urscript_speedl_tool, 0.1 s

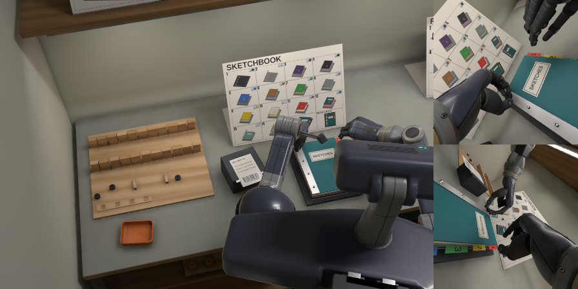R 377 1325 1095, -31 83 46, -86 -45 24, 9, tips 15 30 124, 15 64 126, 6 44 74, -10 40 66, -21 39 60. L 221 1355 1097, 0 100 0, -40 0 -92, 12, tips 16 -33 124, 24 -60 125, 6 -60 124, -10 -43 56, -22 -42 51. Base. Camera 1422, -3 77 63, 100 4 0

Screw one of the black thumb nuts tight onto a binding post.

speedl(in_tool([-0.002, -0.001, 0.004, 0.00, 0.00, 0.00]), a=5) # right
rq_move(231) # right
set_thumb([0.000, 0.000, 0.000]) # right
set_index([0.000, 0.000, 0.000]) # right
set_middle([0.000, 0.000, 0.000]) # right
set_ring([0.000, 0.000, 0.000]) # right
set_little([0.000, 0.000, 0.000]) # right
speedl(in_tool([-0.002, 0.006, -0.018, 0.00, 0.00, 0.00]), a=5) # left
rq_move(255) # left
set_thumb([0.000, 0.000, 0.000]) # left
set_index([0.000, 0.000, 0.000]) # left
set_middle([0.000, 0.000, 0.000]) # left
set_ring([0.000, 0.000, 0.000]) # left
set_little([0.000, 0.000, 0.000]) # left
set_base([0.000, 0.000, 0.00])
